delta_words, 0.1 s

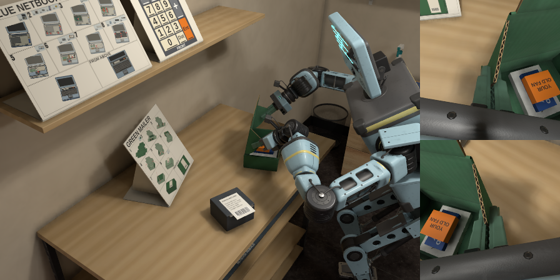R 215 944 1611, -79 60 -15, -24 -7 97, 2. L 160 948 1386, -64 61 48, 64 7 77, 2. Base. Camera 1075, -1 55 83, 100 2 0

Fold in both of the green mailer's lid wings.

R right 2 down 3 near 8 tipnear 1 cw 8 close 2 L right 4 down 1 away 6 tipaway 1 ccw 9 tipleft 1 close 2 B500500500
